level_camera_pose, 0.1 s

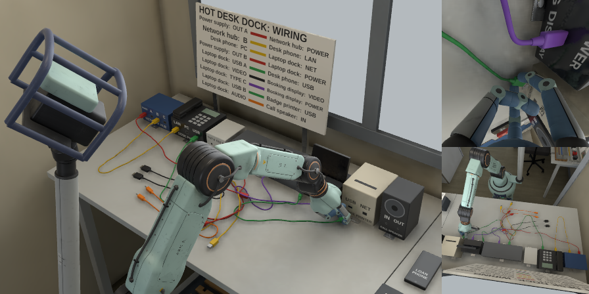R 272 1165 1240, 46 88 14, 84 -48 24, 22, tips 0 28 102, 13 6 148, -14 6 148. Base. Camera 1179, -4 58 81, 100 7 0
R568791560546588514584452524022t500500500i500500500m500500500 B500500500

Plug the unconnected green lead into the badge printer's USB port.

R568792560545588514585453524009i476503488m523500488
